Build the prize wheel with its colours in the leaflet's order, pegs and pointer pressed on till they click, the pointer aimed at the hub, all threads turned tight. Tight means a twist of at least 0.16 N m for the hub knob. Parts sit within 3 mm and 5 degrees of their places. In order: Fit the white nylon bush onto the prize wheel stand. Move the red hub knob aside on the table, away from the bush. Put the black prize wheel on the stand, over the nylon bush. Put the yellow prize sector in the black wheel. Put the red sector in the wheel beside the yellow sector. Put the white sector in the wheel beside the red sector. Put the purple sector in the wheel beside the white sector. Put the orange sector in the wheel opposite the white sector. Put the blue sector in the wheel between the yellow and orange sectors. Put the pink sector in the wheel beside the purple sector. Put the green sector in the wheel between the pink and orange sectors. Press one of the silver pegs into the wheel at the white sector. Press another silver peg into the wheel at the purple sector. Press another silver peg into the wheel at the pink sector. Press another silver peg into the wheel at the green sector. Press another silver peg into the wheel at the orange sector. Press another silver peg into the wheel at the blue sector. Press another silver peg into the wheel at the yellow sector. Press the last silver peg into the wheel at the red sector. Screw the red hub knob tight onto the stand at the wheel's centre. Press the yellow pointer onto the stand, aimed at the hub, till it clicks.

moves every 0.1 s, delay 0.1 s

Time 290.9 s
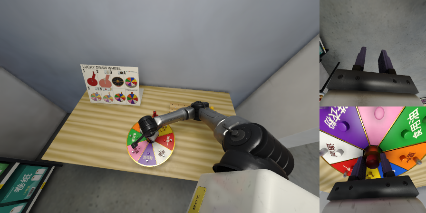C556 R486663301500600500413500550039e560634332 L412640192500600500600500493034e415576113 E444557

R500500500500455500500
R500500500500448500500
R500500500500447500500
R500500500500446500500e495481514
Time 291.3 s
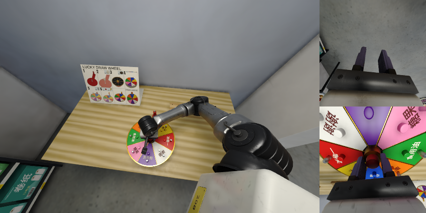C556 R486663301500600500402500481039e558627338 L412640192500600500600500493034e415576113 E444557

R500500500500446500500
R500499500500446500500
R500499500500446500500
R500500500500446500500
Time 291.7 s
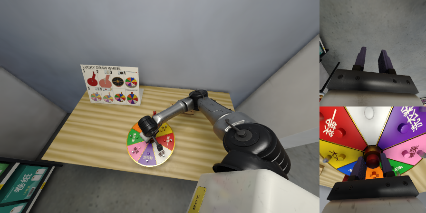C556 R486663301500600500445500416039e556620343 L412640192500600500600500493034e415576113 E444557

R500500500500446500500
R500500500500446500500
R500500500500446500500
R500500500500446500500
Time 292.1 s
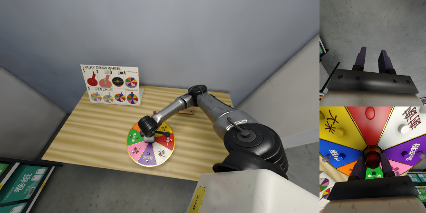C556 R486664301500600500522500402039e554615346 L412640192500600500600500493034e415576113 E444557

R500499500500446500500
R500499500500451500500
R500500500500461500500
R500500500500474500500
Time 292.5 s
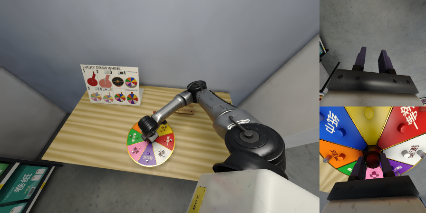C556 R486663301500600500580501440039e552610348 L412640192500600500600500493034e415576113 E444557

hold
R500500500500497500500
hold
R500500500500500500483
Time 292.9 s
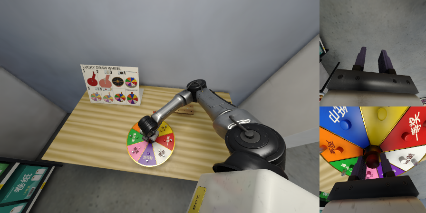C556 R486663301499600500586501449039e552610348 L412640192500600500600500493034e415576113 E444557

hold
hold
hold
hold
hold
